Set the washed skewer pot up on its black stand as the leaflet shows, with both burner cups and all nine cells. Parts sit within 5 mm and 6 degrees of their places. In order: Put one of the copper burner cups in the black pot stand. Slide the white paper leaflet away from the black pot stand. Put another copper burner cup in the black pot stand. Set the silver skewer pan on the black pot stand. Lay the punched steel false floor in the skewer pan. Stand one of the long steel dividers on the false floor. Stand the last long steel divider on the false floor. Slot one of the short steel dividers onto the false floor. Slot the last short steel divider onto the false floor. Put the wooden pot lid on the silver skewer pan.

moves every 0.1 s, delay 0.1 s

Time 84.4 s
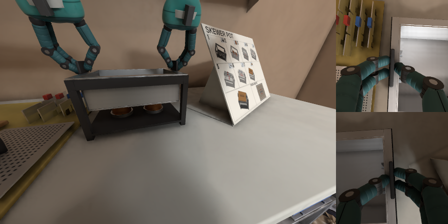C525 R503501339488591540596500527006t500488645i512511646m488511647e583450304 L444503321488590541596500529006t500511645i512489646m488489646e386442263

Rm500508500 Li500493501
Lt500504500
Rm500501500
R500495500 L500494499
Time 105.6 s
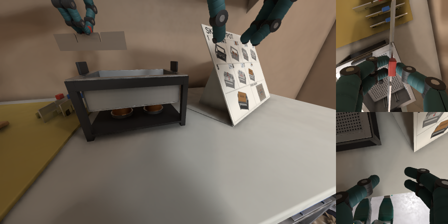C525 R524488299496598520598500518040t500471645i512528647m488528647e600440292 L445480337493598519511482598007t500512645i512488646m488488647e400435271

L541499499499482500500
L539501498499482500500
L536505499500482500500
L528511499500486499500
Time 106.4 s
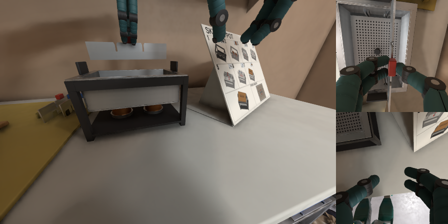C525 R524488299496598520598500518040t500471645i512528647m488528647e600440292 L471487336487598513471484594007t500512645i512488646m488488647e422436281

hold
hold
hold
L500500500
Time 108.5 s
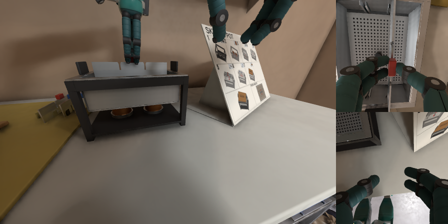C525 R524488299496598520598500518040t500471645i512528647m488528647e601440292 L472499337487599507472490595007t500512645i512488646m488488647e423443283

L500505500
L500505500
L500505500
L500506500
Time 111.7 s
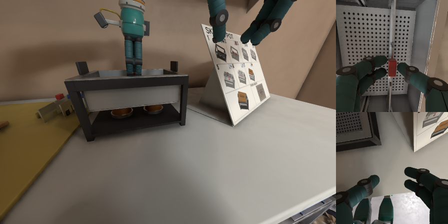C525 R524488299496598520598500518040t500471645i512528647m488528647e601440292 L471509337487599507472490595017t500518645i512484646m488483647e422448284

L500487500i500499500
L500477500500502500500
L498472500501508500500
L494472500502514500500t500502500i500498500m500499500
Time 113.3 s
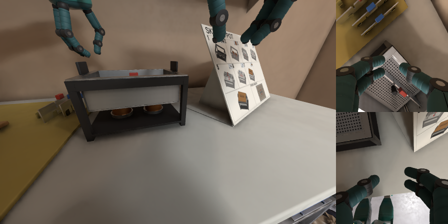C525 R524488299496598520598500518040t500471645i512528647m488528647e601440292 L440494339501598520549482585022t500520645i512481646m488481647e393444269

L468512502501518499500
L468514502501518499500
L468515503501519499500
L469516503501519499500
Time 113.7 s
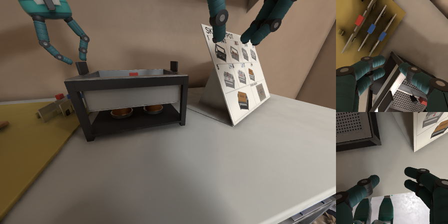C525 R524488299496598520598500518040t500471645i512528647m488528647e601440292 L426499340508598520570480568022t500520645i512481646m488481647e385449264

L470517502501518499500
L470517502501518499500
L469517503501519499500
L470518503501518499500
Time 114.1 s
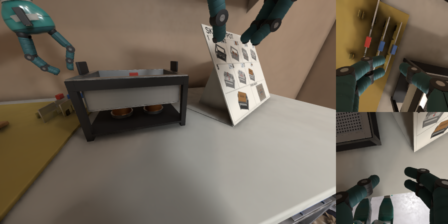C525 R524488299496598520598500518040t500471645i512528647m488528647e601440292 L413506341515597518586478546022t500520645i512481646m488481647e380454260

L475521502501515499500e498509499
L482523501501511499500
L491522501500506500500
L497519500
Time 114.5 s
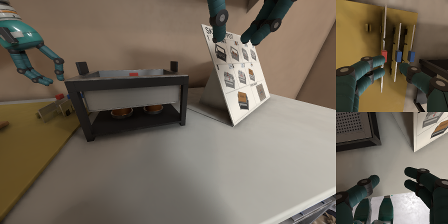C525 R524488299496598520598500518040t500471645i512528647m488528647e601440292 L402515342521597515594476525022t500520645i512481646m488481647e379459259

L500510501
hold
hold
L500505499
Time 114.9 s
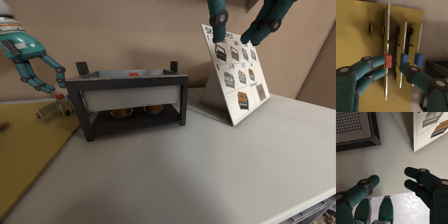C525 R524488299496598520598500518040t500471645i512528647m488528647e601440292 L401520342521597514594476524022t500520645i512481646m488481647e379461260

L500510499
L500513500
L500513500
L500512500
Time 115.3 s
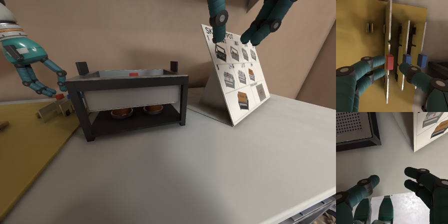C525 R524488299496598520598500518040t500471645i512528647m488528647e601440292 L401524342521597514594476524022t500520645i512481646m488481647e379463260

L500510500501500499500
L500505500
L500501500500500500500
L500500500
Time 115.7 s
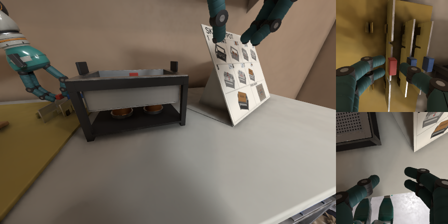C525 R524488299496598520598500518040t500471645i512528647m488528647e601440292 L401528342522596515594475524022t500520645i512481646m488481647e379465259

Lt500496500i500504500m500505500
Lt500495500m500506500
Li500504500
Lt500495500i500505500m500506499
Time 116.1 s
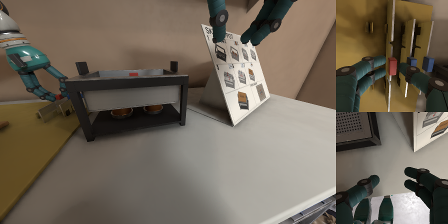C525 R524488299496598520598500518040t500471645i512528647m488528647e601440292 L401528342521597515594476524017t500518645i512483646m488484647e379465259

Lt500495500m500506499
Lt500498500i500505500m500501500
Lt500501500i500505500
Lt500496498i500502499m500504498
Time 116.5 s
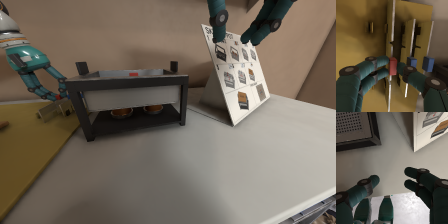C525 R524488299496598520598500518040t500471645i512528647m488528647e601440292 L401528342521597515594476524011t500515646i512487647m488487647e379465259

Lt500490496i500504498m500508497
Lt500485494i500507496m500510496
L500498500t500486494i500509496m500510496
L500491500m500511496
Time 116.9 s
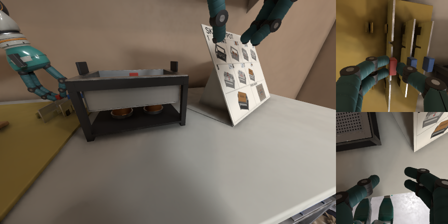C525 R524488299496598520598500518040t500471645i512528647m488528647e601440292 L401528342521597514594476524009t500513645i512488646m488488647e379465259

L501480500
L501466500t500488495
L500456500
L500451500
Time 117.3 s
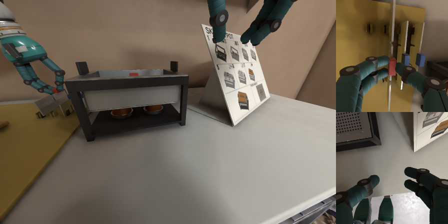C525 R524488299496598520598500518040t500471645i512528647m488528647e601440292 L401520342521597515594476524008t500512645i512488646m488488647e379461259

L501451499500499500500
L505459498500495500500
L511468497500490500500
L518475495499485501500
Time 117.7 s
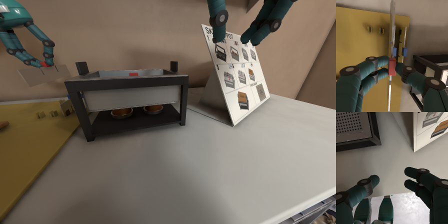C525 R524488299496598520598500518040t500471645i512528647m488528647e601440292 L402500341521597516593476527008t500512645i512488646m488488647e380453259

L524479494499483501500
L526482494499482500500e502485498
L526483494499482500500
L527484493499482501500
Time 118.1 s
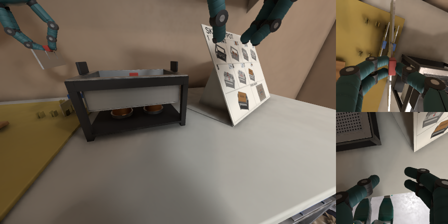C525 R524488299496598520598500518040t500471645i512528647m488528647e601440292 L411490339515597519584477549008t500512645i512488646m488488647e380447258

L528485493499482501500
L528488493499482500500
L529490493499482500500
L529491493499482500500
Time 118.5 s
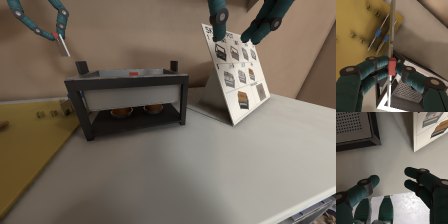C525 R524488299496598520598500518040t500471645i512528647m488528647e600440292 L423483336509597521568478570008t500512645i512488646m488488647e383441260

L530492493499482500500
L531495493499482500500
L531497493499482501500
L531498493499481501500
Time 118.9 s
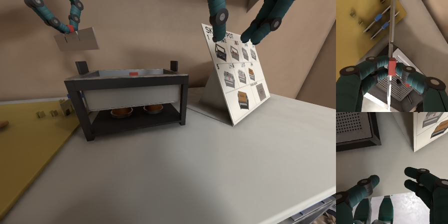C525 R524488299496598520598500518040t500471645i512528647m488528647e600440292 L436480333502598522547480586008t500512645i512488646m488488647e388438264

L532499493499481500500
L532500492499482500500
L532500492499482500500
L532499493499482500500
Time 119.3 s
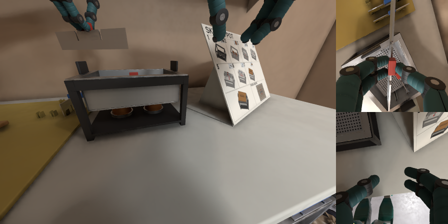C525 R524488299496598520598500518040t500471645i512528647m488528647e600440292 L450480330495598520522481596008t500512645i512488646m488488647e397435270

L532500493499482499500t500490496i500510496m500512495
L532500493499482499500e526491510
L531501493499482500500
L529502493499482500500
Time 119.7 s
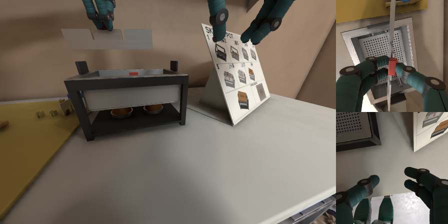C525 R524488299496598520598500518040t500471645i512528647m488528647e600440292 L463480327490598517495483598008t500512645i512488646m488488647e408432275

L524507494499483500500
L517514496500489500500
L511520498
L505520499
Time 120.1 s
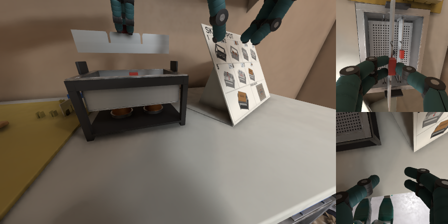C525 R524488299496598520598500518040t500471645i512528647m488528647e600440292 L474483324486598513472483595008t500512645i512488646m488488647e418431278

L501516500500500499500
L500510500
hold
hold
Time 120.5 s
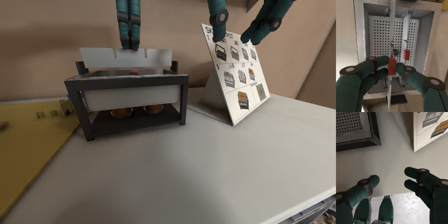C525 R524488299496598520598500518040t500471645i512528647m488528647e601440292 L475490324487598513472484595008t500512645i512488646m488488647e418435280

hold
L501500500498500502500
L502501502495500504500
L503503502495500504500
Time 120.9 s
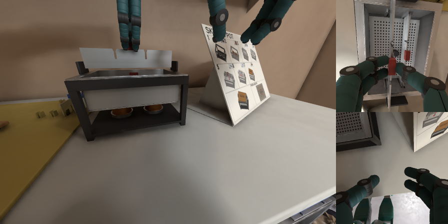C525 R524488299496598520598500518040t500471645i512528647m488528647e601440292 L475491324485598511472485595008t500512645i512488646m488488647e419435280

L502504501497500502500
L500505500
L499506500
L500506500
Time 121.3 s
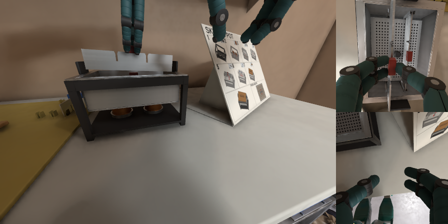C525 R524488299496598520598500518040t500471645i512528647m488528647e600440292 L476493324483598507472488595008t500512645i512488646m488488647e422436281

L502505500
L501505500
L500505500
L499506500500500499500
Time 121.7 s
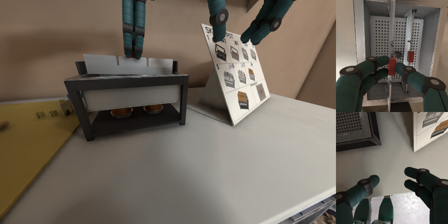C525 R524488299496598520598500518040t500471645i512528647m488528647e600440292 L476495324483598507472488595008t500512645i512488646m488488647e422437282

L499506500501500497500
L498505499501500496500
L497504499501500497500
L498505500
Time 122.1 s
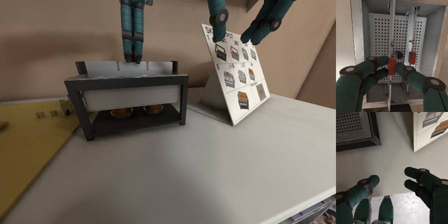C525 R524488299496598520598500518040t500471645i512528647m488528647e601440292 L476497324487599508472488595008t500512645i512488646m488488647e420439281

L500505500500500499500
L501505500
L500505500
L499506500
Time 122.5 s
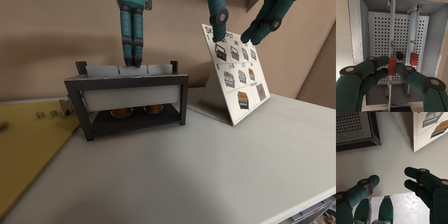C525 R524488299496598520598500518040t500471645i512528647m488528647e600440292 L476500324488599508472489595008t500512645i512488646m488488647e418440281

L500506500
L500505500i500511495
L500505500
L500505500
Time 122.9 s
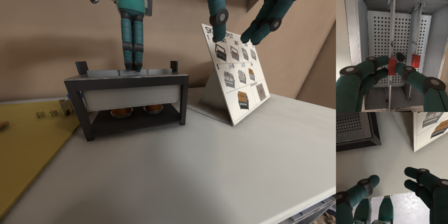C525 R524488299496598520598500518040t500471645i512528647m488528647e601440292 L475502324488599508472488595008t500512645i512488646m488488647e418441282

L500506499
L500506500
L500505500
L500505500
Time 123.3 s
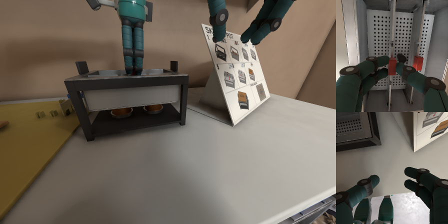C525 R524488299496598520598500518040t500471645i512528647m488528647e600440292 L475505324488599508472489595007t500513645i512488646m488488647e418443282

L500505500
L500505500
L500506500
L500506500
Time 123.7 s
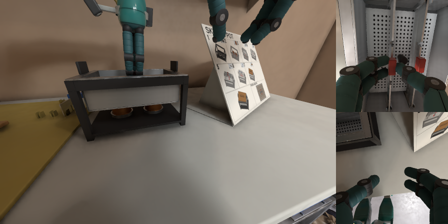C525 R524488299496598520598500518040t500471645i512528647m488528647e600440292 L475507324488599508472488595007t500513645i512488646m488488647e418444282

L500505500
L500503500
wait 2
L500502500t500494498i500506497m500507497
Lt500499500i500501500m500501500
Lt500501500i500499500m500499500
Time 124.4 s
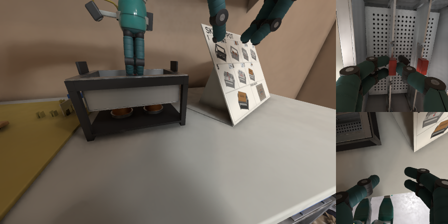C525 R524488299496598520598500518040t500471645i512528647m488528647e600440292 L475509324488599508472488595008t500514645i512488646m488488646e418445283

Lt500502499i500497500m500497500
Lt500503499i500496500m500496500
Lt500503500i500496500m500496500
Lm500496500
Lt500502500
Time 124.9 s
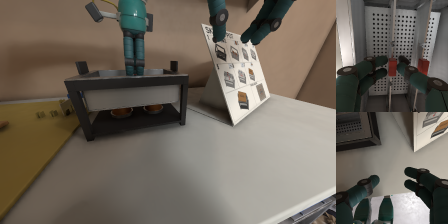C525 R524488299496598520598500518040t500471645i512528647m488528647e601440292 L475509324488599508472489595015t500517645i512485646m488485647e418445283

L500496500t500502500i500498500
L500486500
L500476500501503500500
L498472500501509500500
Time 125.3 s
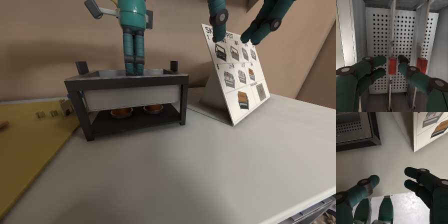C525 R524488299496598520598500518040t500471645i512528647m488528647e601440292 L475507324488599508472488595019t500519645i512483646m488482647e418444282

L494472501501515501500t500501501i500499501m500499500
L489476503501518501500
L484481505501518500500t500501500
L478488506501518500500
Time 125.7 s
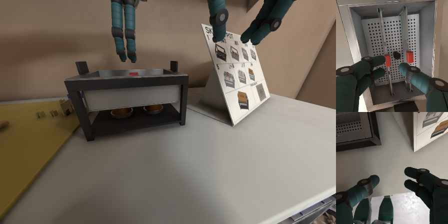C525 R524488299496598520598500518040t500471645i512528647m488528647e601440292 L473495325489599512491487599021t500520646i512481647m488481647e415439280

L473493507502518500500
L469497509502519500500
L467499510501519500500
L466500510501518500500
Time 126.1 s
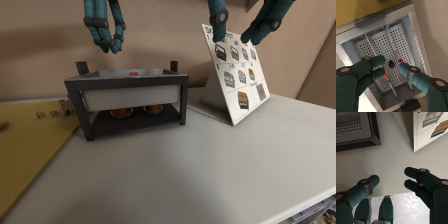C525 R524488299496598520598500518040t500471645i512528647m488528647e601440292 L462491328494598517519484597022t500520645i512481647m488481647e404439275

L467500510502518499500e476502485
L467502510502519499500
L467503509501519500500
L467506509501518500500
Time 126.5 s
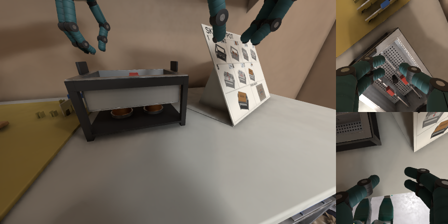C525 R524488299496598520598500518040t500471645i512528647m488528647e601440292 L448492333500598520544482588022t500520645i512481647m488481647e394441269

L469508509501518499500
L470510509501519499500
L471512509502519499500
L471514509502518499500
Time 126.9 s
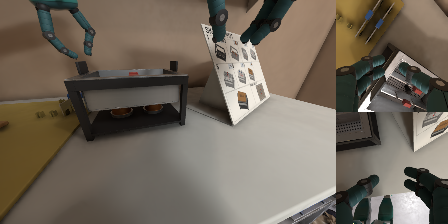C525 R524488299496598520598500518040t500471645i512528647m488528647e601440292 L434495336507598520567480572022t500520645i512481647m488481647e386445264

L472516509501518499500
L473518509501519499500
L474521508501519499500
L474523508501519499500
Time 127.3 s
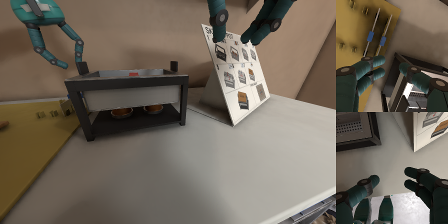C525 R524488299496598520598500518040t500471645i512528647m488528647e601440292 L422502340515597519583478550022t500520645i512481647m488481647e382451262

L476524507501517499500
L481526506501514499500
L486527505500511500500
L493523503
